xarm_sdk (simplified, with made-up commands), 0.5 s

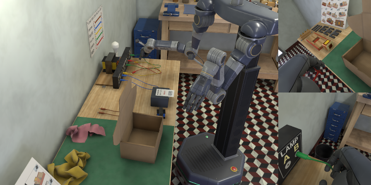R 331 -679 30, 37 -20 -91, -48 -88 0, 9, tips 17 30 106, 18 64 108, 6 43 75, -10 40 65, -22 39 60. L 448 302 306, 13 -17 -98, -78 -63 0, 96, tips 15 12 123, 21 -106 124, 4 -106 125, -13 -107 122, -28 -104 102. Base. Camera 1038 1193 1089, -29 -77 -57, -93 36 -1
right.set_servo_cartesian([330.7, -679.3, 30.0, -179.9, -25.1, -28.6])
right.set_gripper_position(81)
right.move_thumb(17.3, 29.8, 106.4)
right.move_index(17.7, 64.5, 107.8)
right.move_middle(6.4, 43.4, 74.7)
right.move_ring(-9.6, 40.3, 65.5)
right.move_little(-21.7, 39.4, 59.5)
left.set_servo_cartesian([447.7, 301.6, 305.7, 179.8, -12.5, -51.0])
left.set_gripper_position(850)
left.move_thumb(15.0, 12.0, 123.1)
left.move_index(21.1, -105.7, 124.2)
left.move_middle(4.0, -106.2, 125.3)
left.move_ring(-12.6, -106.9, 121.5)
left.move_little(-28.2, -104.4, 102.2)
base.move(0.0, 0.0, 0.0)

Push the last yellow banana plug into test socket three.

right.set_servo_cartesian([329.7, -680.9, 26.7, -179.9, -25.0, -28.7])
right.set_gripper_position(160)
right.move_thumb(16.3, 20.8, 107.4)
right.move_index(15.8, 74.0, 107.1)
right.move_middle(5.8, 44.3, 73.7)
right.move_ring(-9.6, 40.5, 65.2)
right.move_little(-21.6, 39.7, 59.6)
left.set_servo_cartesian([448.0, 301.7, 305.6, 179.9, -12.5, -51.0])
